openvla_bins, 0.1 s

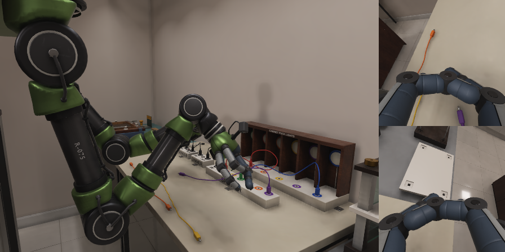R 130 132 583, 33 70 -64, -70 -27 -66, 0, tips 0 -11 146, 12 -22 97, -12 25 146. L -68 78 1135, -70 49 51, 68 27 68, 0, tips 0 11 145, 12 21 97, -12 -25 146. Base. Camera 419, 0 -98 -19

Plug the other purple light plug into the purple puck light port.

129 129 127 128 128 128 1 128 128 128 128 128 128 128 128 128 129 128 127 128 128 128 0 128 128 128 128 128 128 128 128 128 136 110 128
